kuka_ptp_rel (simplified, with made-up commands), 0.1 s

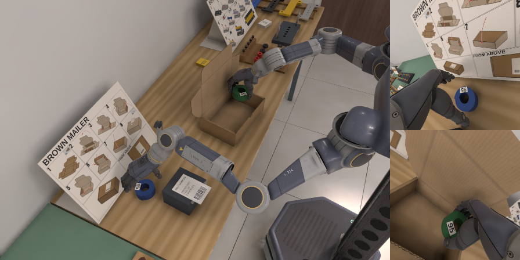R joints 23 78 -84 90 45 -79 64, 560 -38 114, 0 -1 -100, 100 7 0, 66, tips 16 6 125, 21 87 125, 4 89 125, -12 84 121, -27 85 109. L joints 51 69 -65 57 29 -73 52, 622 510 78, 1 0 -100, -63 -78 -1, 96, tips 15 12 123, 21 -106 124, 4 -106 125, -13 -107 122, -28 -105 102. Torso joints 513. Base. Camera 66 928 1063, 41 -54 -74, -80 -59 -2

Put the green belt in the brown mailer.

R: PTP_REL {A1 -0.29, A2 -1.82, A3 -1.33, A4 -0.75, A5 -1.93, A6 1.54, A7 1.52}
R: GRIP(51.8)
L: PTP_REL {A1 -0.04, A2 0.04, A3 0.00, A4 0.01, A5 -0.01, A6 -0.06, A7 0.03}
